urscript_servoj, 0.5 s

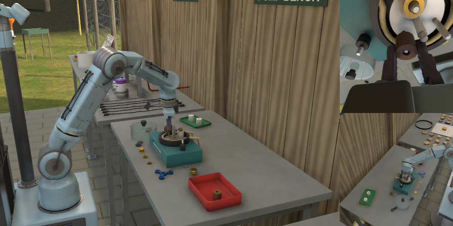R joints 2 29 28 95 -35 71 24, 548 152 123, 0 0 -100, -22 -97 0, 28. Torso joints 393. Base. Camera 91 -1230 671, 30 90 -32, 95 -32 -1
servoj([0.0391, 0.5016, 0.4894, 1.6582, -0.6070, 1.2360, 0.4168])
rq_move(156)
set_torso([0.393])
set_base([0.000, 0.000, 0.0000])

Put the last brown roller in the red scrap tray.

servoj([0.0728, 0.4386, 0.4820, 1.5761, -0.6144, 1.3990, 0.3016])
rq_move(190)
